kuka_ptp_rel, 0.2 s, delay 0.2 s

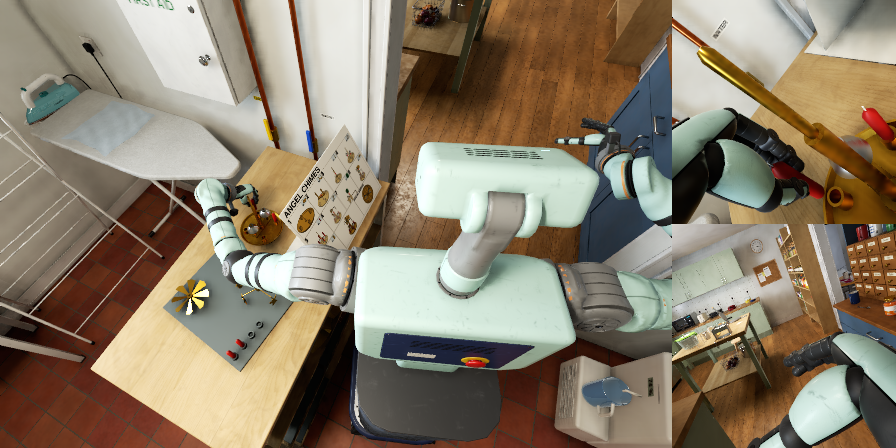R joints -3 85 21 138 -156 65 -64, 436 -323 1301, 71 60 -37, 65 -76 3, 81, tips 13 -10 103, 18 89 104, 3 90 105. L joints 14 50 20 60 102 -88 -38, 433 574 953, 8 -3 -100, -87 48 -8, 6, tips 13 -30 105, 20 -48 106, 5 -50 105. Torso joints 374. Base. Camera -234 143 1871, 54 11 -83, 11 -99 -6

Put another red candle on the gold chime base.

L: PTP_REL {A1 1.12, A2 -0.11, A3 -0.49, A4 -2.31, A5 0.24, A6 -0.53, A7 -0.50}
L: GRIP(0.0)
